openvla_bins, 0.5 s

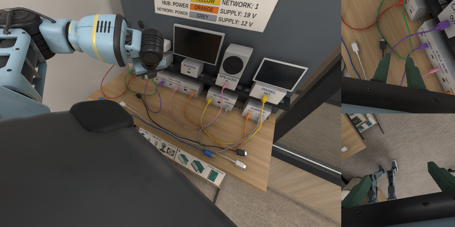R 417 167 128, 0 64 77, 71 54 -45, 110. L -102 -166 599, -23 13 96, 91 -31 26, 30. Base. Head 44 50. Camera 511, 0 -64 -77

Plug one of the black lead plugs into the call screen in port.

128 128 128 128 128 128 255 82 154 198 128 106 104 69 128 128 128 128 128
